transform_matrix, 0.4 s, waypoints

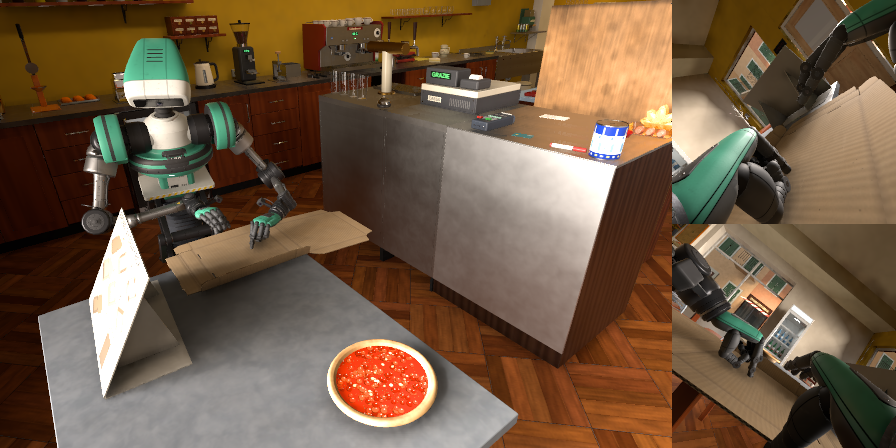R 418 77 816, 72 17 -67, 65 15 74, 96, tips 15 -21 120, 21 106 124, 4 107 125, -13 107 121, -28 104 102. L 518 157 787, 33 -49 -81, -45 67 -59, 0, tips 21 -44 80, 16 -57 127, 6 -44 74, -10 -40 66, -22 -39 59. Base. Camera 1814 -182 1532, -79 41 -46, 47 88 -3
right matrix: -0.231 0.654 0.720 0.418 0.973 0.154 0.173 0.077 0.003 0.740 -0.672 0.816; gripper: 0.096; thumb: 0.015 -0.021 0.120; index: 0.021 0.106 0.124; middle: 0.004 0.107 0.125; ring: -0.013 0.107 0.121; little: -0.028 0.104 0.102
left matrix: -0.830 -0.447 0.334 0.518 -0.558 0.670 -0.489 0.157 -0.006 -0.592 -0.806 0.787; gripper: 0.000; thumb: 0.021 -0.044 0.080; index: 0.016 -0.057 0.127; middle: 0.006 -0.044 0.074; ring: -0.010 -0.040 0.066; little: -0.022 -0.039 0.059
base: 0.000 0.000 0.000

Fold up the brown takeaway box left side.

right matrix: -0.230 0.651 0.723 0.440 0.973 0.151 0.174 0.079 0.004 0.744 -0.669 0.848; thumb: 0.015 -0.005 0.125; middle: 0.003 0.107 0.125; ring: -0.013 0.107 0.122
left matrix: -0.834 -0.453 0.314 0.517 -0.551 0.681 -0.483 0.154 0.004 -0.576 -0.817 0.774; thumb: 0.022 -0.044 0.081; index: 0.018 -0.041 0.122; little: -0.022 -0.039 0.060
